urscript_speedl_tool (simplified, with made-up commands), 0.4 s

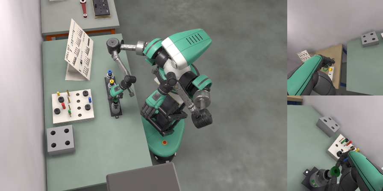R -70 1667 979, 0 100 1, -95 0 -31, 14, tips 17 27 106, 17 67 108, 6 45 63, -10 42 56, -22 42 51. L 136 1294 720, 0 100 0, 74 0 68, 96, tips 15 12 123, 21 -106 124, 4 -106 125, -13 -107 122, -28 -104 102. Base. Camera 1834, 7 85 52, 100 -8 0

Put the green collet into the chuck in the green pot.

right: speedl(in_tool([-0.001, 0.001, 0.027, 0.00, 0.00, 0.00]), a=5)
right: rq_move(255)
right: set_thumb([0.000, 0.000, 0.000])
right: set_index([0.000, 0.000, 0.000])
right: set_middle([0.000, 0.000, 0.000])
right: set_ring([0.000, 0.000, 0.000])
right: set_little([0.000, 0.000, 0.000])
left: speedl(in_tool([0.000, 0.000, 0.000, 0.00, 0.00, 0.00]), a=5)
left: rq_move(0)
left: set_thumb([0.000, 0.000, 0.000])
left: set_index([0.000, 0.000, 0.000])
left: set_middle([0.000, 0.000, 0.000])
left: set_ring([0.000, 0.000, 0.000])
left: set_little([0.000, 0.000, 0.000])
set_base([0.000, 0.000, 0.000])
